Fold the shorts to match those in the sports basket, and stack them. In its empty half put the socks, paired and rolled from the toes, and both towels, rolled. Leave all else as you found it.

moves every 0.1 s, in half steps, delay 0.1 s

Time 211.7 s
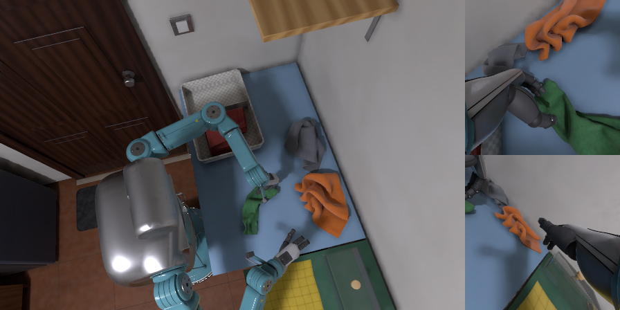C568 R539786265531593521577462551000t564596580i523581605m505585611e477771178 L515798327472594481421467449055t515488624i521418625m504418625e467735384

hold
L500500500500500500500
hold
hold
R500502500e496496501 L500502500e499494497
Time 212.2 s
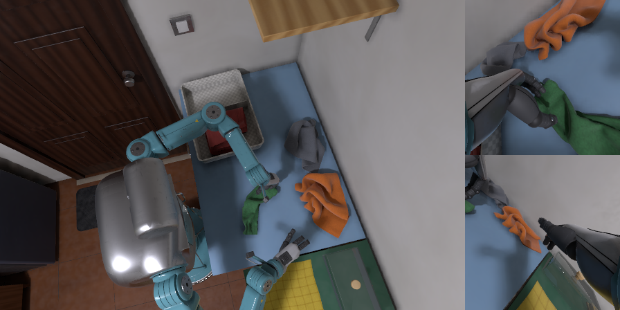C568 R539786266531593521577462551000t564596580i523581605m505585611e477771178 L515798327471594481421466449055t515488624i521418625m504418625e467735384

Re494494500 Le497492495
Re491490501 Le496492494
Re489490503 Le496492492
Re487486502 L500502500e494486492
R500502500e484482503 Le493486489
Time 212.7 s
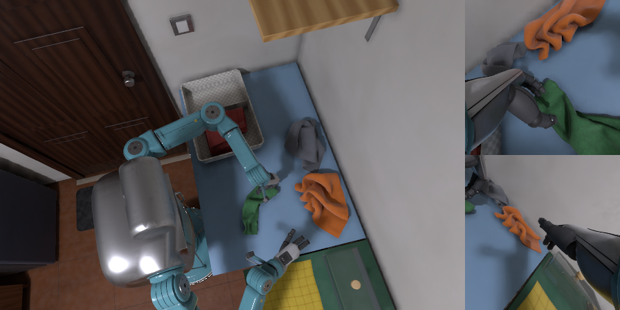C568 R539786266531593521577462551000t564596580i523581605m505585611e475769179 L515798327471594481421466449055t515488624i521418625m504418625e465733382

Re482480503 Le491484489
R500502500e482478505 Le492482487
Re480478504 L500502500e490480486
Re479476506 Le490480484
Re481476507 Le490480484
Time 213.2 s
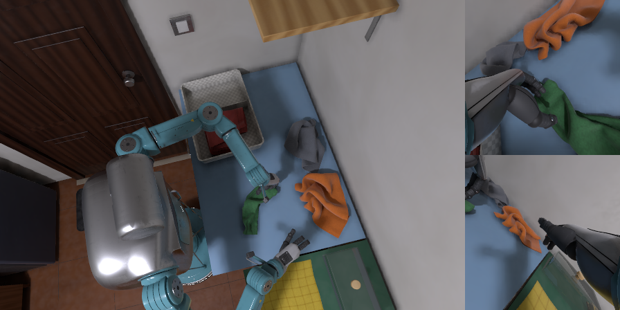C568 R539786265531593521577462551000t564596580i523581605m505585611e470763180 L515799327471594481421466449055t515488624i521418625m504418625e463728379

Re481476507 Le490480484
Re481476507 Le490480484
Re483474507 Le490480484
Re483474507 Le490482484
Re484474510 L500500500e491482482
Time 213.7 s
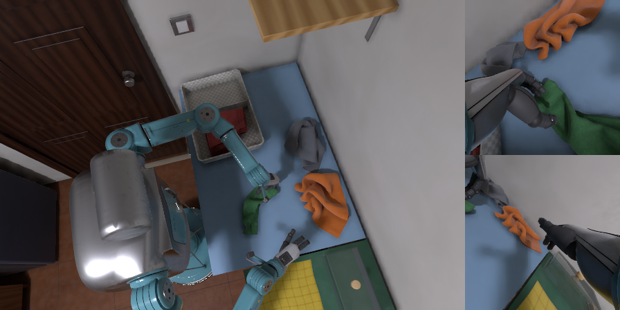C568 R539786265531593521577463551000t564596580i523581605m505585611e466758181 L515799327471594481421466449055t515488624i521418625m504418625e461723375

R500498500e484474510 Le491480482
Re484474510 Le491480482
Re486474510 Le492482480
Re489476509 L500500500e491484482
Re491480508 L500498500e494486486
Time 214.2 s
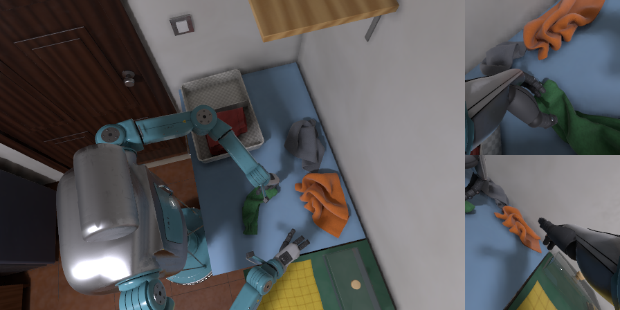C568 R539786266531593521577462551000t564596580i523581605m505585611e462751184 L515799327471594481421466450055t515488624i521418625m504418625e459718371

Re492486506 Le495490490
R500498500
Re497492503 L500498500e497494495
hold
hold
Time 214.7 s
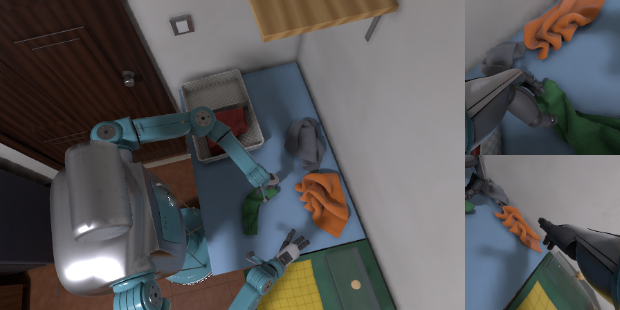C568 R539786266531593521577462551000t564596580i523581605m505585611e460747186 L515798327471594481421466450055t515488624i521418625m504418625e457715368

hold
hold
hold
hold
L505498504504500495500t500504500i500497500m500496500
L512498508507500490500
